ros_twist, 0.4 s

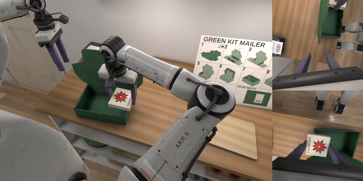R 447 -97 115, 8 -1 -100, -2 100 -1, 90. L 507 209 177, -7 -11 -99, -94 -33 10, 60. Base. Camera 57 -288 647, 63 21 -75, 31 -95 0

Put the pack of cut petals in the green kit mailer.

right_twist: {linear: {x: 0.010, y: 0.201, z: -0.029}, angular: {x: 0.00, y: 0.01, z: 0.16}}
right_gripper: {position: 0.081}
left_twist: {linear: {x: 0.000, y: 0.000, z: 0.000}, angular: {x: 0.00, y: 0.00, z: 0.00}}
left_gripper: {position: 0.060}
cmd_vel: {linear: {x: 0.000, y: 0.000}, angular: {z: 0.000}}
